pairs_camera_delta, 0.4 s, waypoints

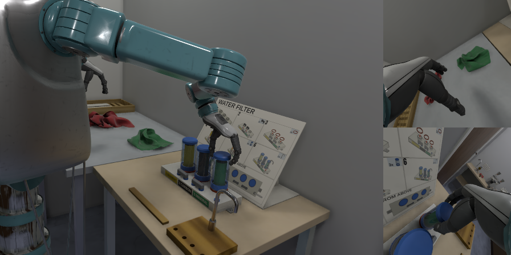R 98 91 927, -7 96 28, 77 23 -60, 62, tips 15 8 125, 21 85 126, 4 85 126. L -411 -148 1251, -7 96 28, -55 19 -81, 96, tips 15 12 123, 21 -106 124, 4 -106 125. Base. Camera 480, 7 -96 -28

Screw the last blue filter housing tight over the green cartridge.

R: position x=-2 y=-1 z=+0 rotation rx=+3.6 ry=-48.3 rz=-14.0 grip=-1 thumb thumb_x=+0 thumb_y=+0 thumb_z=+0 index index_x=+0 index_y=+0 index_z=+0 middle middle_x=+0 middle_y=+0 middle_z=+0 | L: position x=+0 y=+0 z=+0
